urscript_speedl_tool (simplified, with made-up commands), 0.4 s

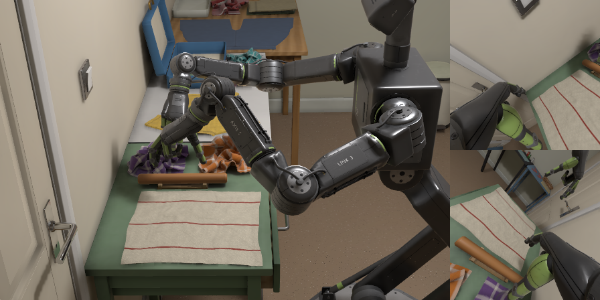R -170 880 1618, -17 99 1, -3 1 -100, 96, tips 15 -12 123, 23 106 124, 6 106 125, -10 41 66, -22 39 60. L -139 776 1311, 0 100 0, 100 0 -3, 96, tips 15 12 123, 23 -106 124, 6 -106 125, -10 -40 67, -22 -39 60. Base. Camera 1828, -2 50 87, 100 3 0

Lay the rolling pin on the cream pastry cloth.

right: speedl(in_tool([0.007, 0.008, 0.004, -0.03, 0.05, -0.02]), a=5)
right: rq_move(0)
right: set_thumb([0.000, 0.000, 0.000])
right: set_index([0.000, 0.000, 0.000])
right: set_middle([0.000, 0.000, 0.000])
right: set_ring([0.000, 0.000, 0.000])
right: set_little([0.000, 0.000, 0.000])
left: speedl(in_tool([0.000, 0.000, 0.000, 0.00, 0.00, 0.00]), a=5)
left: rq_move(0)
left: set_thumb([0.000, 0.000, 0.000])
left: set_index([0.000, 0.000, 0.000])
left: set_middle([0.000, 0.000, 0.000])
left: set_ring([0.000, 0.000, 0.000])
left: set_little([0.000, 0.000, 0.000])
set_base([0.000, 0.000, 0.000])
